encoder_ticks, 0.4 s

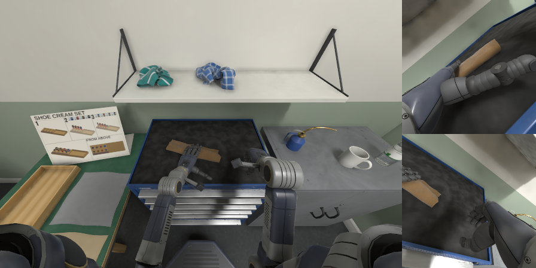R joints -37 7 35 133 -9 -96 8, 408 -194 1052, 11 4 -99, 98 -17 10, 38, tips 15 20 125, 21 73 125, 4 74 125, -12 74 121, -28 76 109. L joints 57 -14 -68 101 2 -36 -15, 488 35 925, 38 -15 -91, -87 27 -41, 96, tips 122 -1 32, 27 -147 93, 4 -154 102, -18 -146 96, -40 -124 83. Torso joints 686. Base. Head 0 46. Camera 112 0 1549, 70 0 -72, 0 -100 0
1625,2125,2443,3566,1946,957,2136,38,15,20,125,21,73,125,4,74,125,-12,74,121,-28,76,109,2697,1889,1273,3203,2066,1637,1882,96,122,-1,32,27,-147,93,4,-154,102,-18,-146,96,-40,-124,83,686,0,0,2048,2049,2568

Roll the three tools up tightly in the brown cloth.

1625,2127,2443,3565,1945,956,2134,38,15,20,125,21,73,125,4,74,125,-12,73,122,-28,76,109,2775,1926,1166,3172,2031,1630,1958,96,121,0,32,27,-146,94,4,-153,102,-18,-145,97,-40,-123,85,686,0,0,2048,2050,2568
